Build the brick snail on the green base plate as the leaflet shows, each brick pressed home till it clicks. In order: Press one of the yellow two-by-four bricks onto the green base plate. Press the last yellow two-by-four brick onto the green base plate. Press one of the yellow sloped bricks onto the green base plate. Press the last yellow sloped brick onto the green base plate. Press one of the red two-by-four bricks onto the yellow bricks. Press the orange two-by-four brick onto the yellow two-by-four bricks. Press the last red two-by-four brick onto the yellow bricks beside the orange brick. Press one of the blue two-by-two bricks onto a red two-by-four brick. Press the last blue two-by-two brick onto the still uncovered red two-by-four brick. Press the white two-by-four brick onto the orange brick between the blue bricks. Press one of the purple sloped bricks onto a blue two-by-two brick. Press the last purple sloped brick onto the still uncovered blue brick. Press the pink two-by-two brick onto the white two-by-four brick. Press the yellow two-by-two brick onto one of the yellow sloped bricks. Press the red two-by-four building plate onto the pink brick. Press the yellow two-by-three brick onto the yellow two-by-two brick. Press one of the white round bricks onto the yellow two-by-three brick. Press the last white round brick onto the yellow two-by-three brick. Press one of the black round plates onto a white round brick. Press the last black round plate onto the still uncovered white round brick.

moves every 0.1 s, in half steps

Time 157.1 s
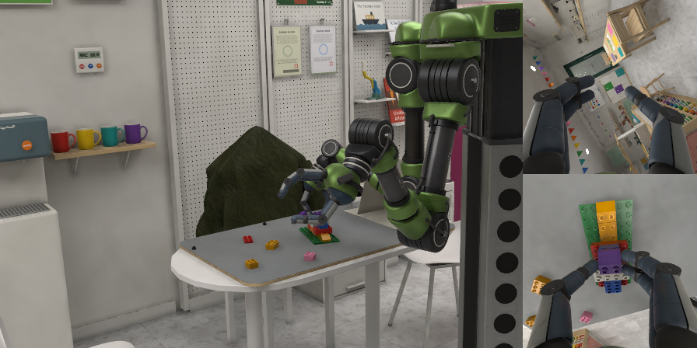C511 R547644781500600500597500522029t500477645i512523646m488523646e625613729 L514574542408529474538584461043t500530645i512471646m488471646e598609602

Rt500517495i500487497m500487497
Rt500517494i500486496m500486496
hold
R503492501
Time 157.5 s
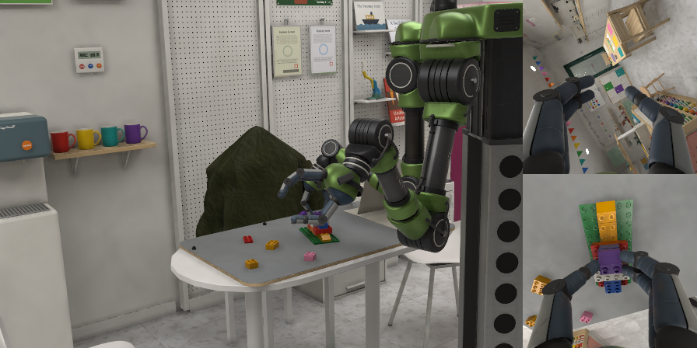C511 R547644781500600500597500522026t500479645i512522646m488522646e625613729 L514574542408529474538584461043t500530645i512471646m488471646e598609602

R501486502
R501486502m500486495
hold
hold
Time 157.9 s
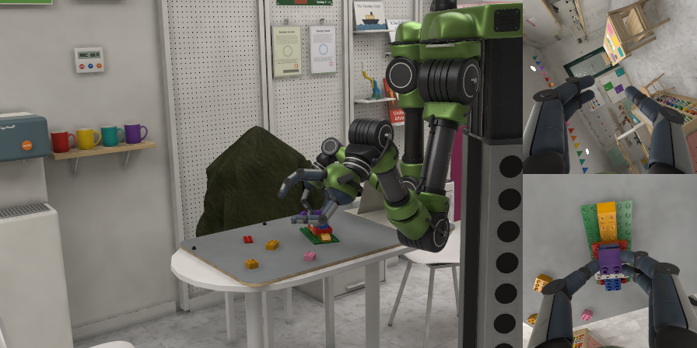C511 R547643781500600500597500522026t500479645i512522646m488522646e625613730 L514574542408529474538584461043t500530645i512471646m488471646e598609602

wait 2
R502504499501500497500
R502508499501498495500
R502510499501498495500
R500510500
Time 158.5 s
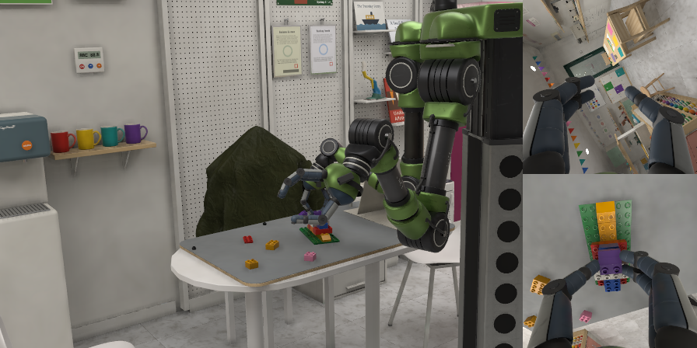C511 R547644781503600501597497523026t500479645i512522646m488522646e624613730 L514574542408529474538584461043t500530645i512471646m488471646e598609602

R502512499
R502514499
R503516501
R503520501
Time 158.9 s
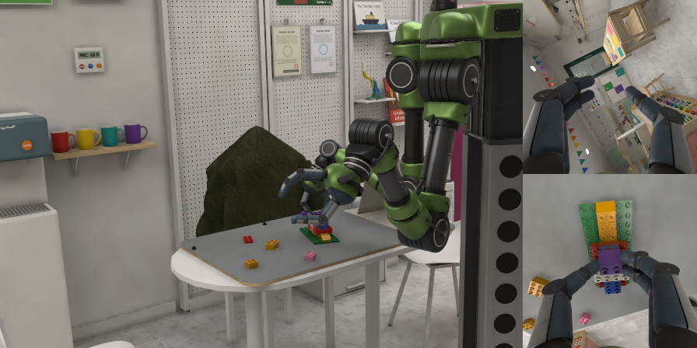C511 R547645781503600501597497523026t500479644i512522646m488522646e625613730 L514574542408529474538584461043t500530645i512471646m488471646e598609602

R503524501
R504522500
R504522500
R504520500499500498500
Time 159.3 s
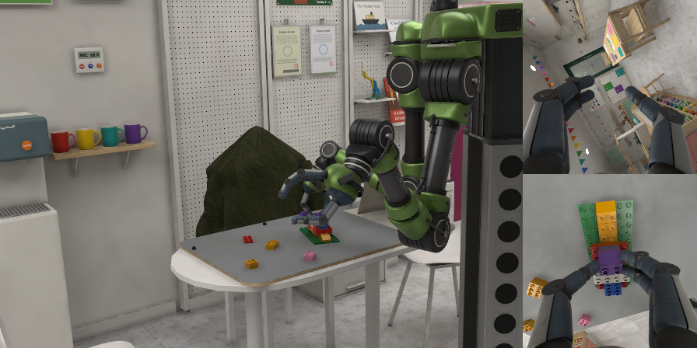C511 R547646781502600502597497523026t500479644i512522646m488522646e625613730 L515574542408529474538584461043t500530645i512471646m488471646e598609602

R503510501
R503500501
R503498501
hold
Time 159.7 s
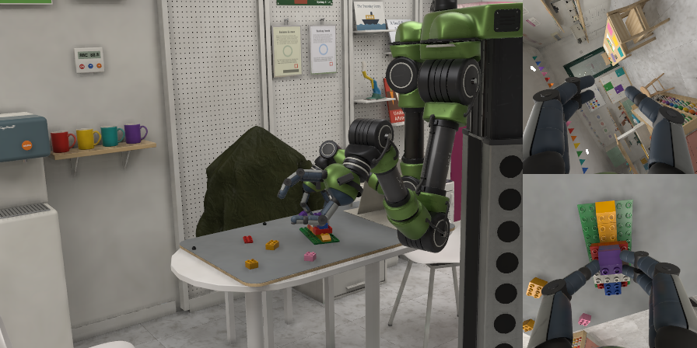C511 R547645781503600501597496523026t500479644i512522646m488522646e625613730 L514574542408529474538584461043t500530645i512471646m488471646e598609602

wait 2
R503500501t500512496i500490497m500490497
Rt500504499i500497499m500496499
R501500502t500499500i500501500m500501500
Rt500498500i500502500m500502500
Rt500497500i500503500m500503500
Rt500497500i500504500m500504500
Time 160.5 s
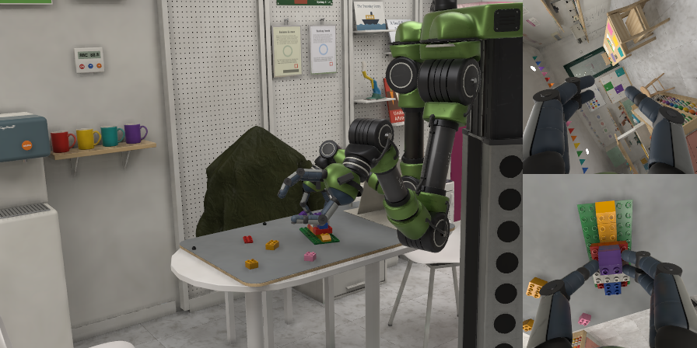C511 R547645781504600501597496523032t500476644i512525646m488525646e625613730 L514574542408529474538584461043t500530645i512471646m488471646e598609602

Rt500497500i500503500m500503500
Rt500497500
Rt500497500i500501500m500501500
Rt500497501i500501501
Rm500501500
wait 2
